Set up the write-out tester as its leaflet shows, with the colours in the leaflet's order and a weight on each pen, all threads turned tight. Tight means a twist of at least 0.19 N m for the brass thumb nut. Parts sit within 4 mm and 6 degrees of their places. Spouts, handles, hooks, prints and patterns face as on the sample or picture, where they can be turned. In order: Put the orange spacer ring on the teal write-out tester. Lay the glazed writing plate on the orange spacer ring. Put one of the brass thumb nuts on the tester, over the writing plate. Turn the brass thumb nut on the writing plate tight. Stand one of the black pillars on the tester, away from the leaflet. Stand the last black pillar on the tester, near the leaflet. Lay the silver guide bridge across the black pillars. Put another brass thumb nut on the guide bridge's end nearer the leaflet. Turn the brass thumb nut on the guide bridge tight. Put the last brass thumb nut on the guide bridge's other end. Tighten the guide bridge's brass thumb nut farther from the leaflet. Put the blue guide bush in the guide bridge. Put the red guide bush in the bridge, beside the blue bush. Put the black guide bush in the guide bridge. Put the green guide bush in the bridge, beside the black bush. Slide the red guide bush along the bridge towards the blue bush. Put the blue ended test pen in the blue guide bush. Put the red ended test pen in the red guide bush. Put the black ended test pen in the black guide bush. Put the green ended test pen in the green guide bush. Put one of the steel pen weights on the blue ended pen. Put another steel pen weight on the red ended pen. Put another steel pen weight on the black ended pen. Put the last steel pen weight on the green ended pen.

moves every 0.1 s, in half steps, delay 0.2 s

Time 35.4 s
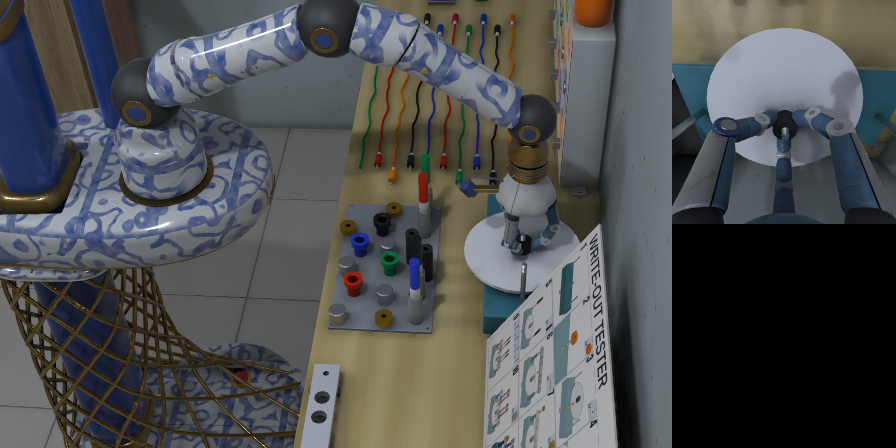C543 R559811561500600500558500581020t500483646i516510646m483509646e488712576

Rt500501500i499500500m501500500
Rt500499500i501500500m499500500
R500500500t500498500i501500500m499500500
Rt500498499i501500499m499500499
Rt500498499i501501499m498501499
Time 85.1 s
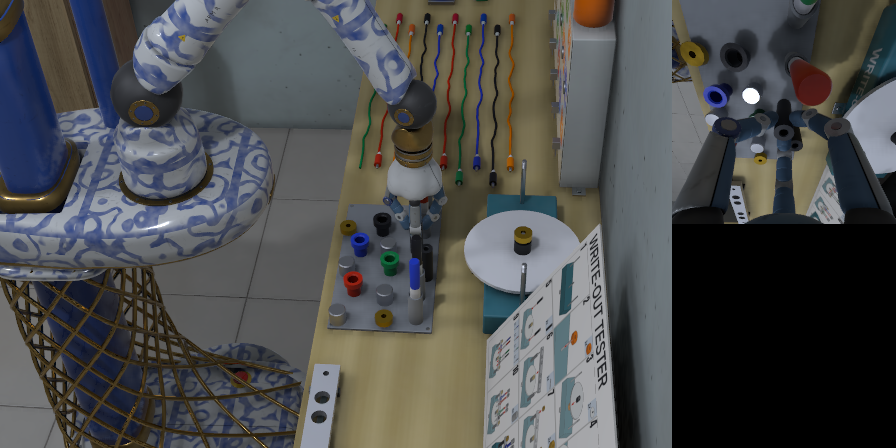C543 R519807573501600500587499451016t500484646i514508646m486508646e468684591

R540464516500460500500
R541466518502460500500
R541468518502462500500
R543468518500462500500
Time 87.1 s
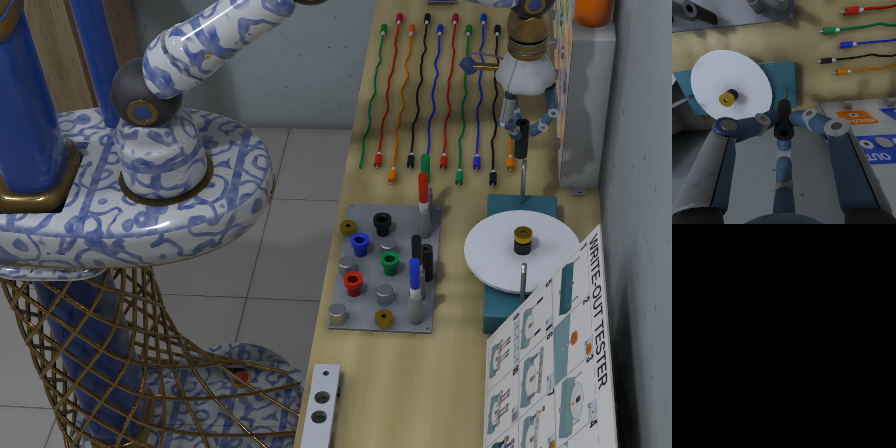C543 R563777593500600500563500577016t500484646i514508646m486508646e483701590

R500510500
R498508500
hold
R500500500
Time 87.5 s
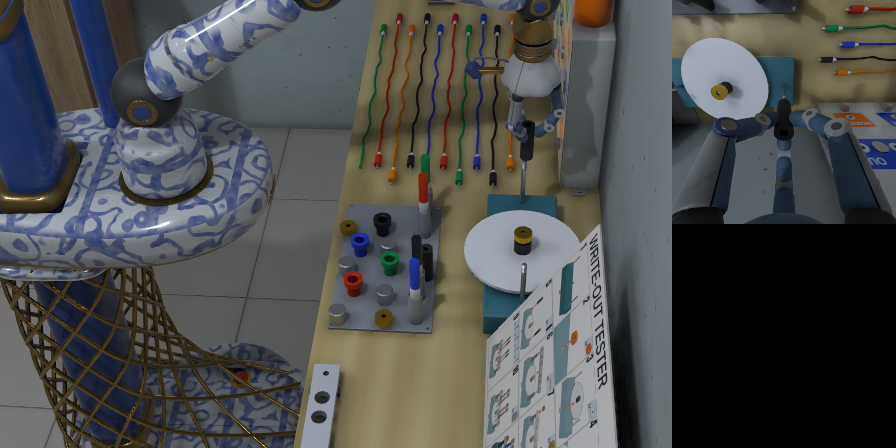C543 R564779594501600500561500579016t500484646i514508646m486508646e484702590

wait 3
R498500498
R498502498
R498506500
R500508500i484491491m515489491
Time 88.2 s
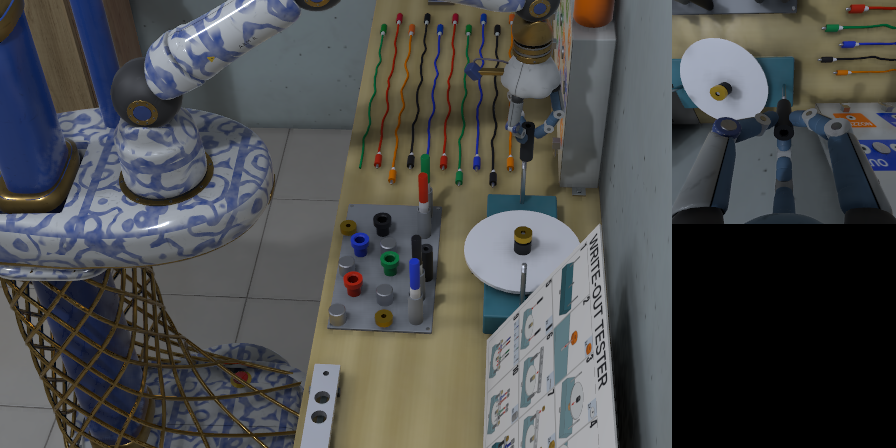C543 R564779594501600500562499579016t500484646i514508646m486508646e483701590

R500508500
R500508500
R498510500
R500510500
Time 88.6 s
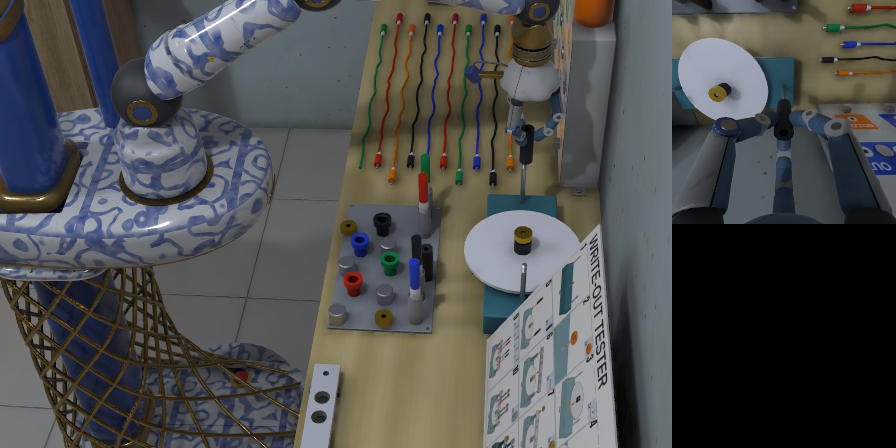C543 R564781594501600500562500579016t500484646i513508646m485508646e484702590

hold
hold
hold
R500512500
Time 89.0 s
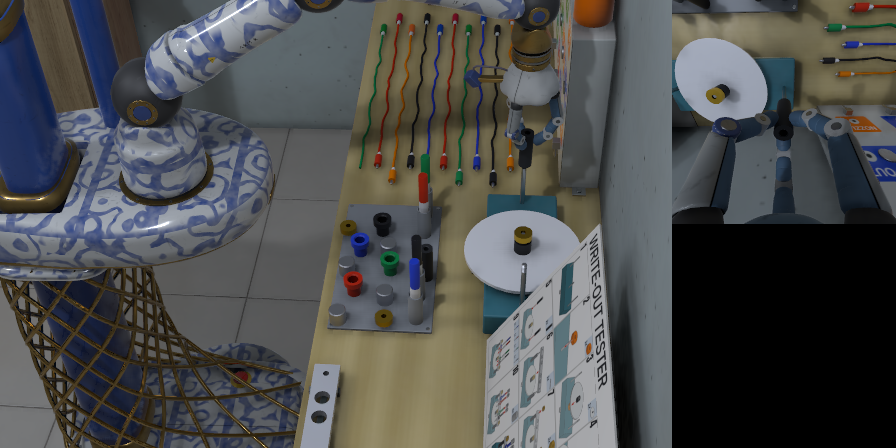C543 R564783594501600500562500579016t500484646i513508646m485508646e484702590

R500528500
R498542500
R500548498
R500550498
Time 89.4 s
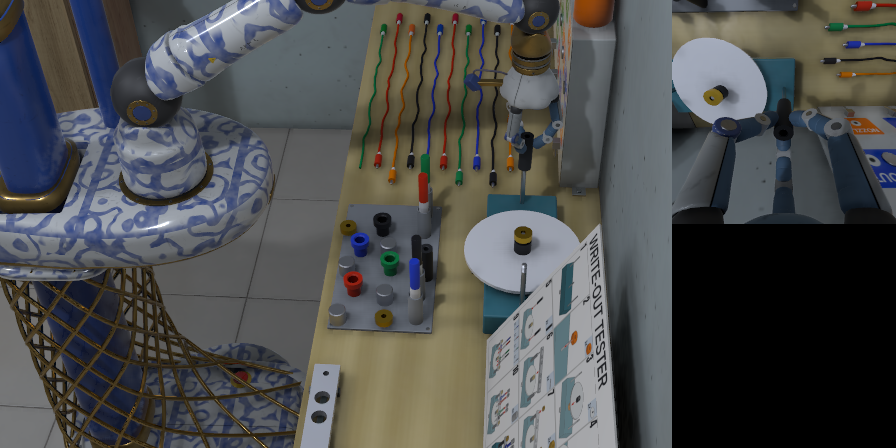C543 R564787594501600500562500579016t500484646i513508646m485508646e485704590

R500552500
R500550500
R500548498
R500536498m516491491
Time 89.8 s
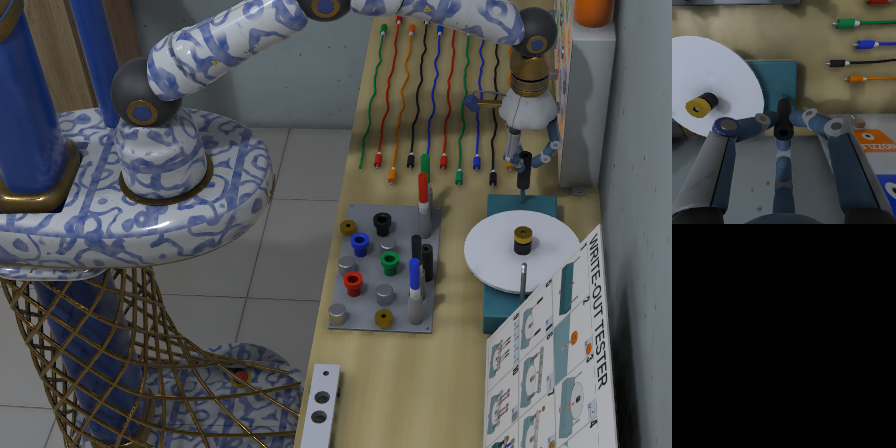C543 R564798594501600500562500579016t500484646i514508646m486508646e487708590

R500524500
R500512500
hold
hold
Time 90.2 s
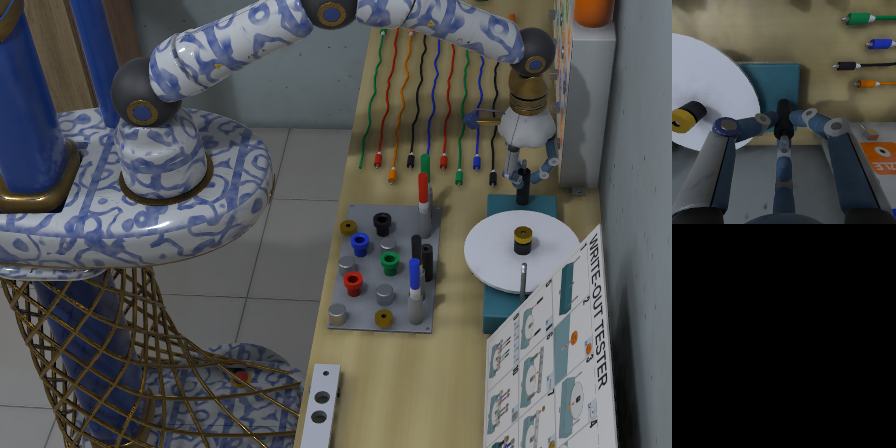C543 R564805594501600500562500579016t500484646i514508646m486508646e489710590

Rt500507497i491495496m508495496
Rt500500499i499500500m501500500
Rt500499500i501500500m499500500
Rt500499500i501501500m499501500
Rt500498500i501501500m498501500
Rt500497500i502501500m498501500
Rt500495500i505503500m496502500
hold
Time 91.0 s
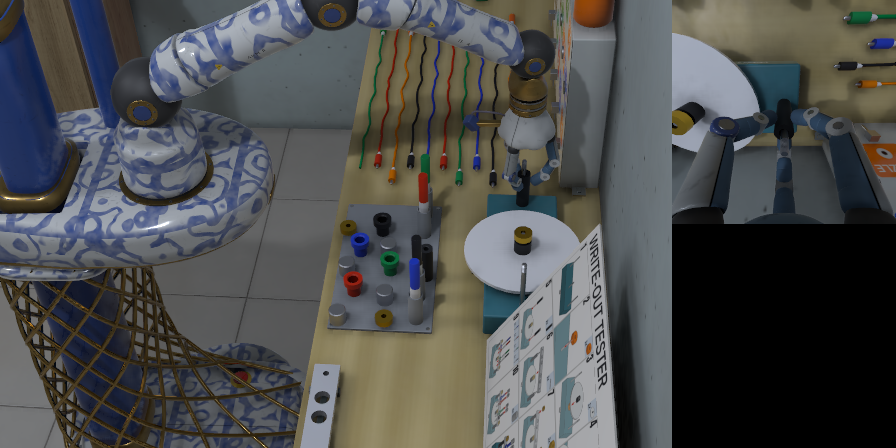C543 R564805594501600500562499579021t500481646i516509647m484510646e489710590

Rm497501500
Rt500499500
hold
hold
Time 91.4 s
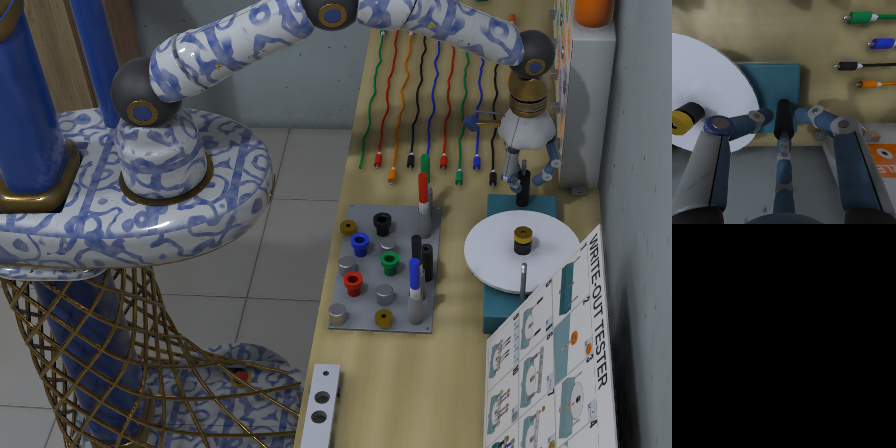C543 R564805594501600500562499579031t500476647i521512647m480512646e489710590

hold
Rt500499501
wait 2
R500486498
R500470498
R500452500
R498444500t500498500i502501500m498501501
R495450497
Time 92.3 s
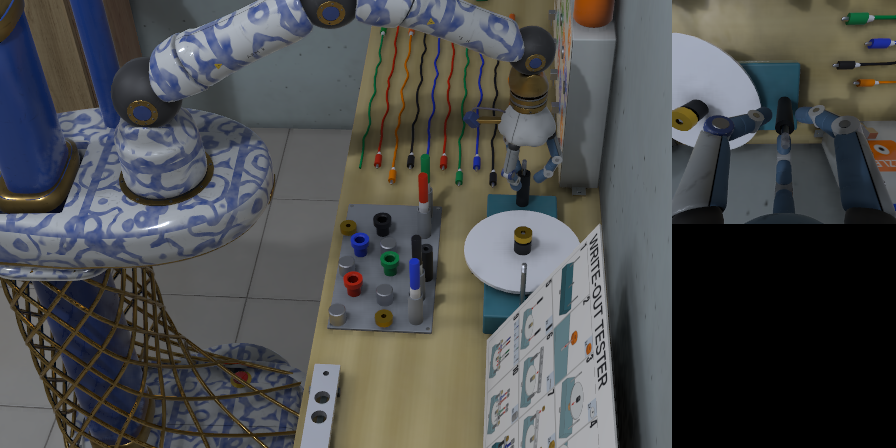C543 R564801594501600500562499579032t500476647i521512647m480512646e487708590

R485466489500502502500m498501500e484476503
R464486473500506502500
R442502459500510500500
R427512446500512500500
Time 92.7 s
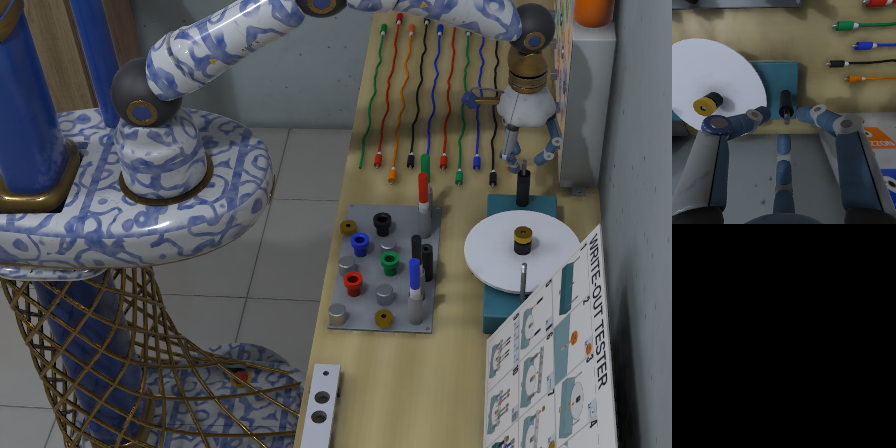C543 R561792592501600500562500578035t500474647i523513647m478512647e483701590

R420516439500514500500
R415520438500514502500
R415520438500514502500
R418522442500514502500
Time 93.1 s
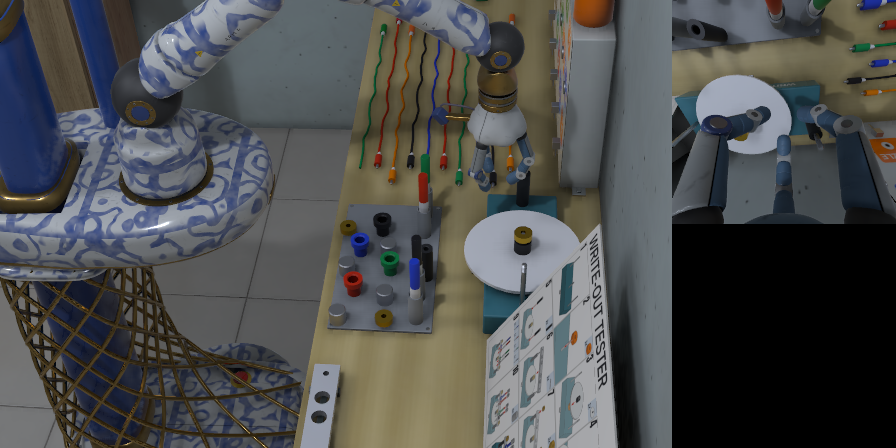C543 R546795580502600500570499572036t500474647i523513647m478513646e474690584

R421524443500514502500
R428524450498514502500
R442522457498512500500
R458522468500508500500
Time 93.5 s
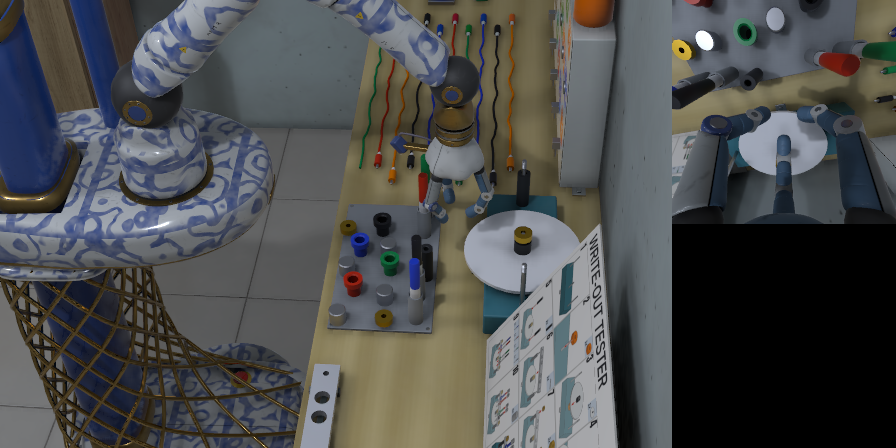C543 R528800568501600500577499564036t500474647i523513647m478513646e467684579

R473524479
R486522491500502502500
R496516499
R500510500
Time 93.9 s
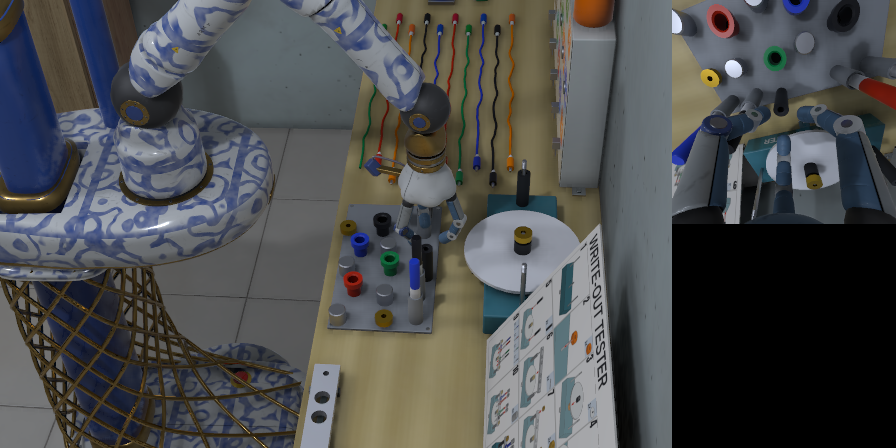C543 R520805561501600500580499560036t500474647i523513647m478513646e466684577

R500506500
hold
hold
R500500500
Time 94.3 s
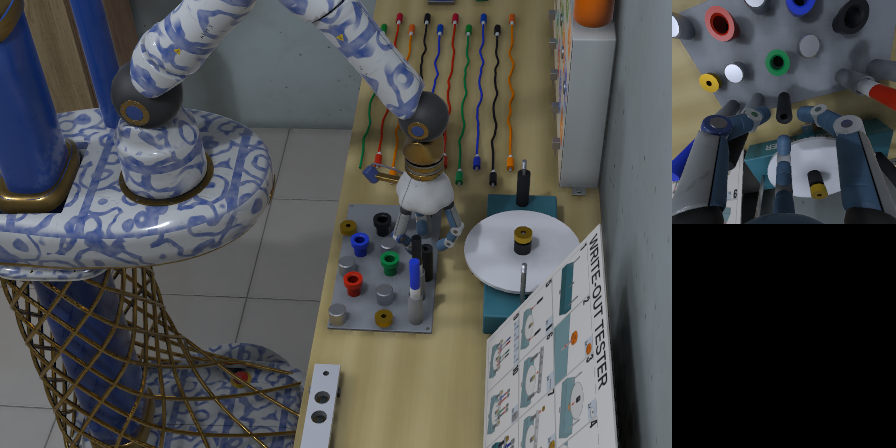C543 R520807561500600500580500560036t500474647i523513647m478513646e467685576

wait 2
R500500500
R500504500
R500508500
R500510498
R500512498
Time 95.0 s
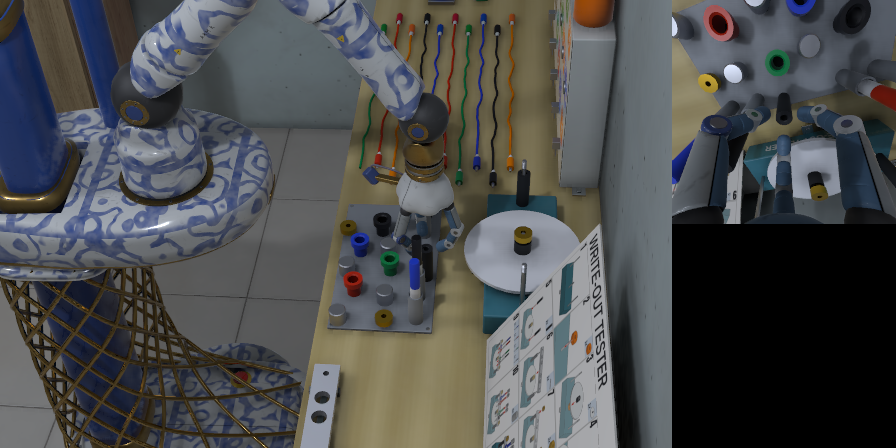C543 R520808561500600500580500560036t500474647i523513647m478513646e468685576

R500512500
R500510500
R500510500
R500510500
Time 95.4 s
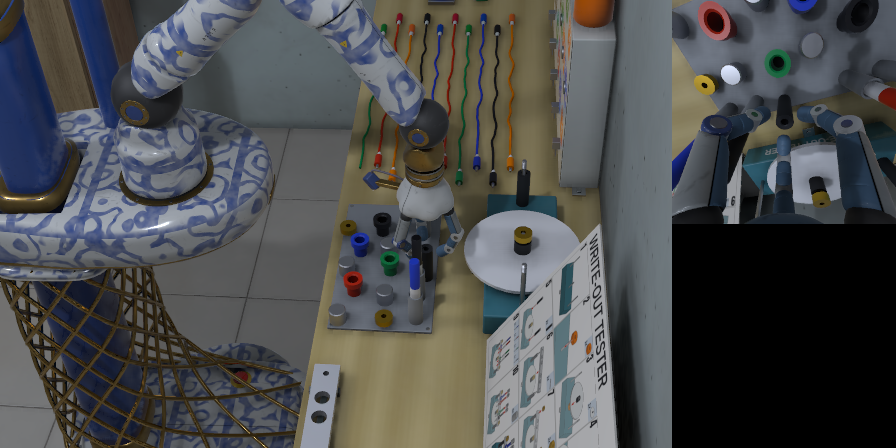C543 R520811561500600500580500560036t500474647i523513647m478513646e469687576

R500510500
R500510500
R500512500
R500510500
